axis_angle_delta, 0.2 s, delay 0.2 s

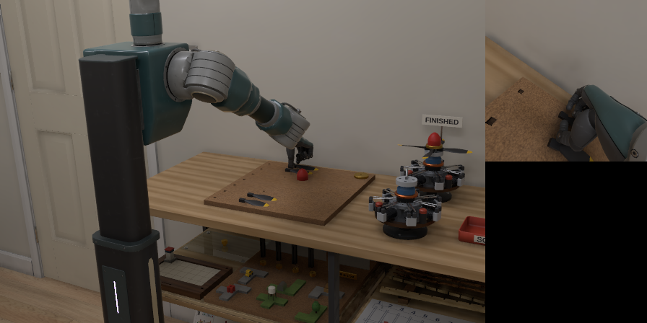R 741 -50 19, 6 5 -100, 100 0 6, 12, tips 18 28 106, 18 66 108, 6 43 74, -10 40 66, -21 39 60. Base. Camera -1105 -952 695, 82 49 -30, 51 -86 -5

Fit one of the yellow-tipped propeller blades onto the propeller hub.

position: 0.0 0.1 -0.5; rotation: -0.69 -0.72 -0.07 0.1; gripper: 1.2; thumb: 0.0 0.0 0.0; index: 0.0 0.0 0.0; middle: 0.0 0.0 0.0; ring: -0.1 0.0 0.0; little: 0.0 0.0 0.0
base: 0.0 0.0 0.0
